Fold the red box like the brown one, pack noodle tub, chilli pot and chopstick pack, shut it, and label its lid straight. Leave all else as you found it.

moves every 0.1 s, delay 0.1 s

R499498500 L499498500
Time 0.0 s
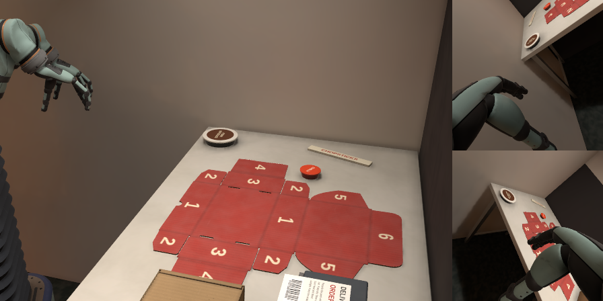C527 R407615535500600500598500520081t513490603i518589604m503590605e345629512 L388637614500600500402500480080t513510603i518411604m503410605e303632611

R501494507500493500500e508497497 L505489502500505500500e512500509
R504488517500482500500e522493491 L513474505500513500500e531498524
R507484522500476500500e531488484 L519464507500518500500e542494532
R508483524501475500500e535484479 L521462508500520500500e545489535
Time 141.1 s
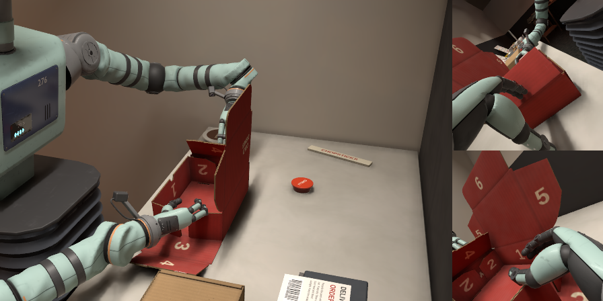C527 R483651481519521596598486484010t517532601i517550603m505559604e395648397 L503646546490597478515523596080t513511603i517411604m504410605e450621609

R500504500500503495500t499511496i500495499m499493499
R500504500500503496500t498500501i501499500m499500501 Lm500499500
R500504500499503496500t498492504i501503501m499504502
Rt498488504i501504501m499504502
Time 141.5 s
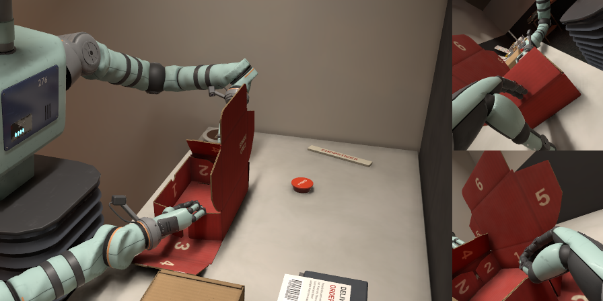C527 R484652481524521595595477481000t516540599i517549603m505553603e393651400 L503646546490597478515523596080t513511603i517411604m503410605e450621609

Rt497486504i501505501m499504501
Rt497486504i500505502m499503501
Rt496486504i500505502 Lm500500501
Rt496488503m499502501
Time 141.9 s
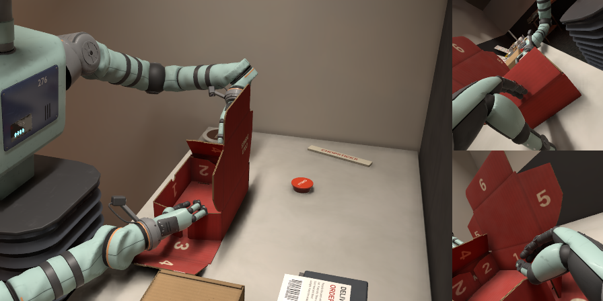C527 R484652481524522595595477481011t517533602i517556605m505557604e393651400 L503646546490597478515523596080t513511603i517411604m504410605e450621609

Ri500502500
Rt496489502i500502500m499502500
hold
Lm500500499
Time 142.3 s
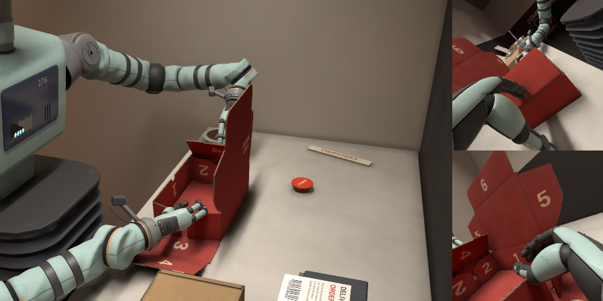C527 R484652481524522595595477481015t517530603i518558605m505559605e393651400 L503646546490597478515523596080t513511603i517411604m504410606e450621609

Ri500501500
Rt495490501 Lm500500499
Rt495490501
hold
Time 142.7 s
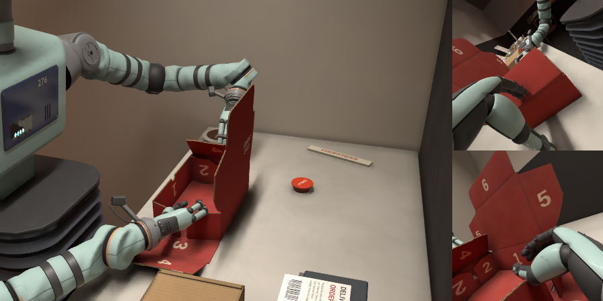C527 R484652481524522595595477481018t517529603i518559605m505559605e393651400 L503646546490597478515523596080t513511603i517411604m503411605e450621609

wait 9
Lm500499500
hold
Lm499499500
Lm499499500
Lm500499500
Lm500499501
hold
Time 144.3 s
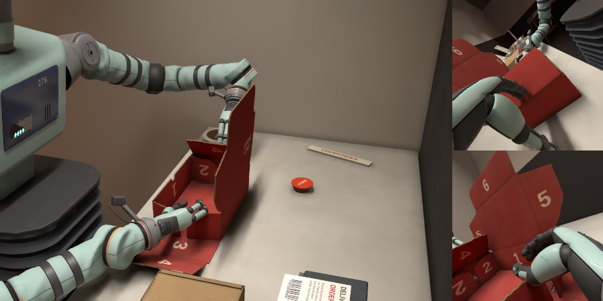C527 R484652481524522595595477481018t517529603i518559605m505560605e393651400 L503646546490597478515523596080t513511603i517411604m503410605e450621609

hold
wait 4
Lm500500499
hold
hold
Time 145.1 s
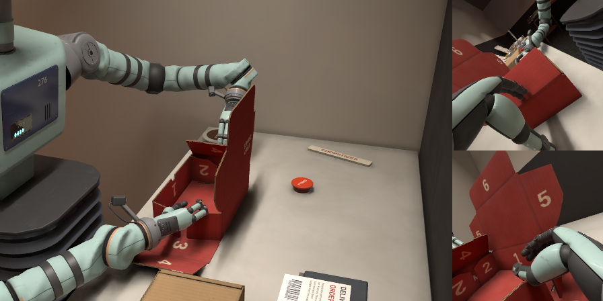C527 R484652481524522595595477481018t517529603i518559605m505560605e393651400 L503646546490597478515523596080t513511603i517411604m503410605e450621609

hold
hold
Lm501500500
hold
hold
hold
hold
hold
hold
hold
hold
Lm499500500
hold
hold
Lm500499500
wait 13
Rt495495501i500495500m499495500
R497505502t496502500i500491499m499493500
R496505502t497513496i500484496m499490498 Lm500499500
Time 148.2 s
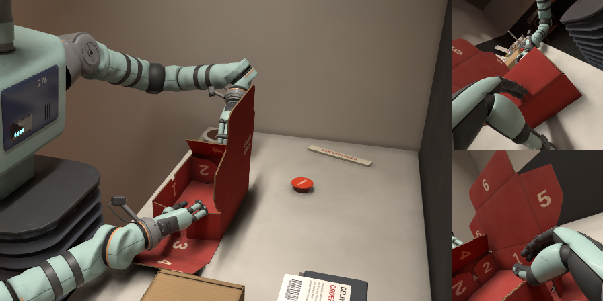C527 R484652481524522595595477481008t517533602i518552605m505555605e392651400 L503646546490597478515523596080t513511603i517411604m503410605e450621609

Rt499519491i499482493m499489496
Rt498508496i499492497m499494498 Lm500499500
Rt498499501i500499500m499498500 Lm500499500
Rt498494502i501501500m499501501
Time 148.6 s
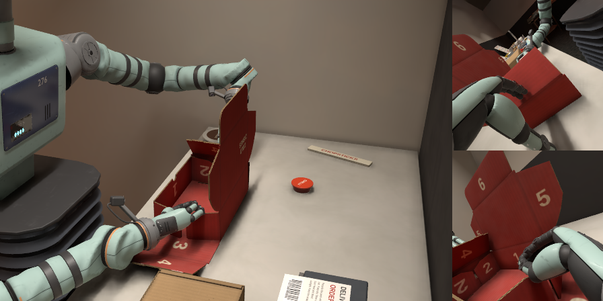C527 R483652481525522594595477480000t515538601i518548603m505552604e392651401 L503646546490597478515523596080t513511603i517411604m503410605e450621609

R498503500t498493503i501502501m499501501 Lm500499500
Rt498492503i500503501m499501501
Rt498491503i500503501
Rt497491502i500503501m499501500
Rt497491502i500503501
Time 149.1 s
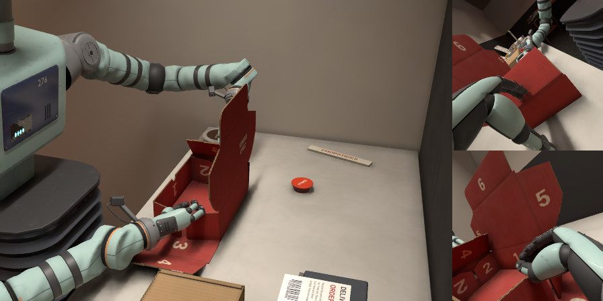C527 R483652481524522595595477481005t516535602i518551605m505554605e392651401 L503646546490597478515523596080t513511603i517411604m503410605e450621609

Rt497491502
Rt497491502
Ri500501500
Rt496491502
hold
